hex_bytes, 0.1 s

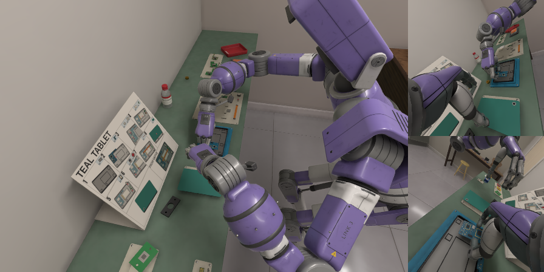R 2 687 610, -1 100 -4, -22 -4 -98, 18, tips 17 22 107, 17 67 108, 7 45 63, -10 42 56. L -14 591 436, -10 97 23, 44 25 -86, 83, tips 15 2 125, 21 -95 126, 4 -96 125, -12 -96 122. Base. Camera 714, -2 72 69, 100 2 0

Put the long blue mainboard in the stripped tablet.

80180E818800800800F8680080080080080080080080080080080080080080080080080080022A800800800800800800800800800800800800800800800
